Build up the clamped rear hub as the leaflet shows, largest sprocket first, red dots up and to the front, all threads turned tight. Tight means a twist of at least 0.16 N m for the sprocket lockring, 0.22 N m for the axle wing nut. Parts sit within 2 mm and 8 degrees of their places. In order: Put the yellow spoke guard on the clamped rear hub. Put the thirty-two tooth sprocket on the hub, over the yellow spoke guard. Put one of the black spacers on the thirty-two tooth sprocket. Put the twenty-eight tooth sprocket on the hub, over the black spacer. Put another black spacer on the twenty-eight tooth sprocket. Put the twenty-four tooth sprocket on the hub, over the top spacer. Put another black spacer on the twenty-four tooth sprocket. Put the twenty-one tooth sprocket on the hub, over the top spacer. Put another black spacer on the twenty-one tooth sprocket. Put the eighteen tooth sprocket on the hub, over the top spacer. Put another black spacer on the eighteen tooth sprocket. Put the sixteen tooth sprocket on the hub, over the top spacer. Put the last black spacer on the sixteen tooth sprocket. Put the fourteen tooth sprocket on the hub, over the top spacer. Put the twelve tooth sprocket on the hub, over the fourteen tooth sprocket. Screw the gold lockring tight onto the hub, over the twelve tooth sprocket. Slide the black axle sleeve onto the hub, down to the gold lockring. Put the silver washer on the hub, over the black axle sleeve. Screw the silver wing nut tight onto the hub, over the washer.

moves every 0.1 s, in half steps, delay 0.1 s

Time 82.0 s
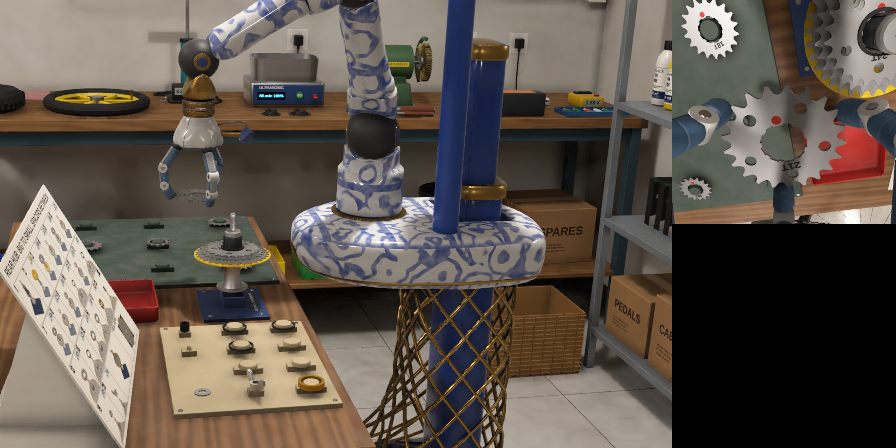C516 R441624717500600501451500413084t500450647i543525647m456525647e509525745

R567482423498504500500
R560492432498506500500
R548504446e520504485
R531522464500504498500
R517540480
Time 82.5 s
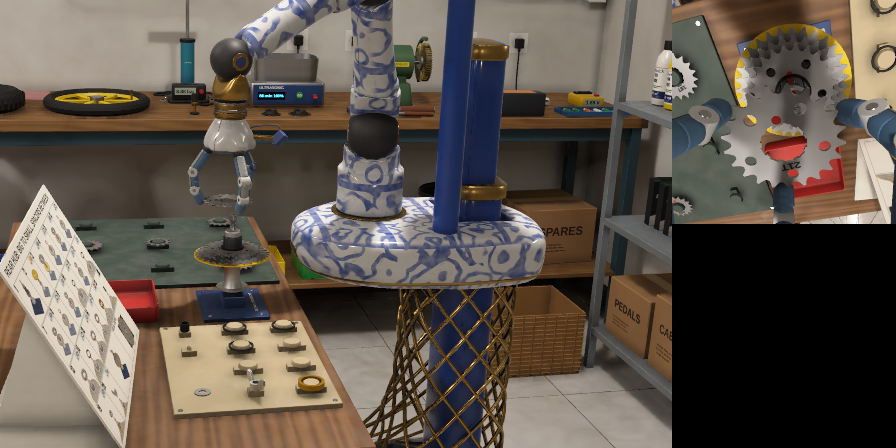C516 R455624701499600501448500415084t500450647i543525647m456525647e515526743

R507544493498502498500
R502536500498502500500
R500520500
R500506500
hold
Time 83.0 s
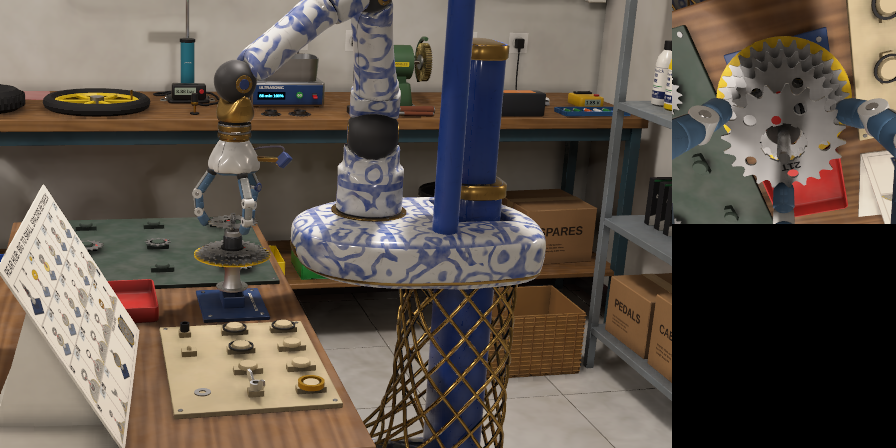C516 R456631700500600500447500415084t500450647i543525647m456525647e514527739

hold
R500506500
R498512500
R498512500502500498500
R500512500
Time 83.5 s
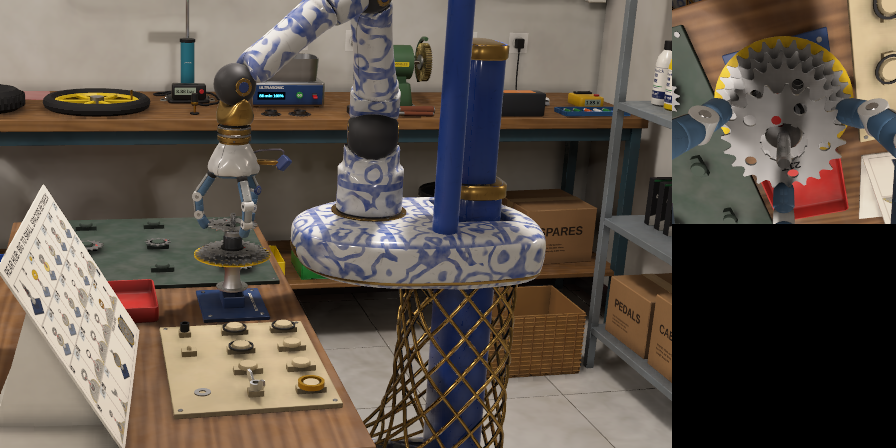C516 R456633700500600500447500415084t500450647i543525647m456525647e514528739

R500512500
R500512500
R500512500
R500516500
R500518500
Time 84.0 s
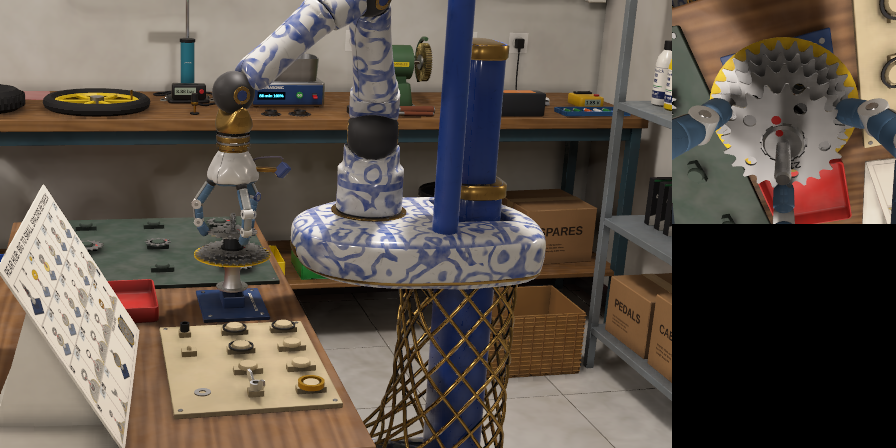C516 R456637700500600501447501416084t500450647i543525647m456525647e513529736

R500518502
R500518500
R500516500i499499500m501499500
R500510500t500501500
Rt500499500i501500500m499500500
